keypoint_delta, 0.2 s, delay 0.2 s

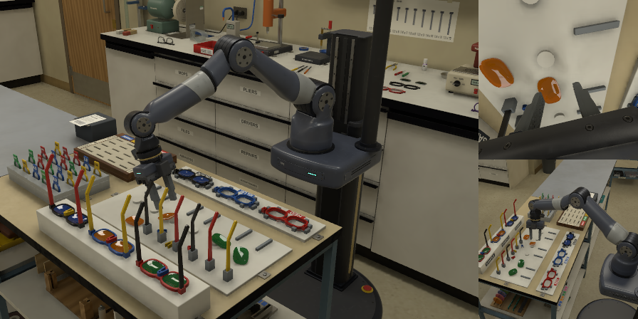R -198 684 1249, 28 95 -13, 56 -5 83, 48. Base. Camera 730, 0 41 91, 100 -1 0

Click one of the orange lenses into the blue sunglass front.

R490500485506498495505499496
